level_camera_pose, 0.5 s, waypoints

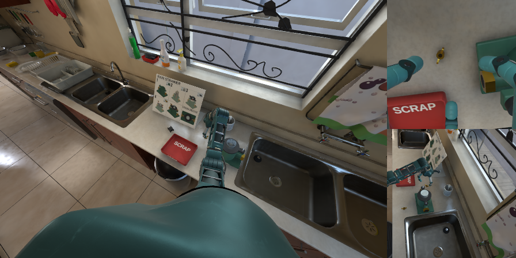R 110 692 504, 0 100 1, 34 1 -94, 82, tips 0 -50 152, 42 24 153, -42 24 152. Base. Camera 799, 0 80 60, 100 0 0
R527673376500600501534501406082t500500500i500500500m500500500 B500500500

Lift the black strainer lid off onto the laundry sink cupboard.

R541652363500600500517500401082i500501500m500501500
